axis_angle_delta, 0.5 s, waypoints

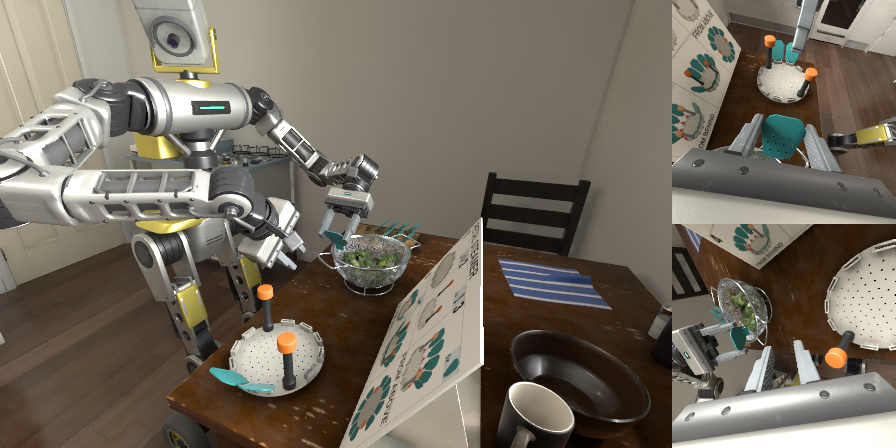R 455 -135 199, 2 64 -77, -3 -77 -64, 28. L 455 26 184, 1 -77 -64, -100 -1 0, 57. Base. Camera 796 -573 484, -46 81 -37, 87 49 1

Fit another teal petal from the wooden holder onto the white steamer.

right position: -0.1 12.4 1.0; rotation: -0.15 -0.01 0.99 0.5
left position: 0.0 -0.6 0.0; rotation: -0.08 -0.10 -0.99 1.4; gripper: 5.2
base: 0.0 0.0 0.0
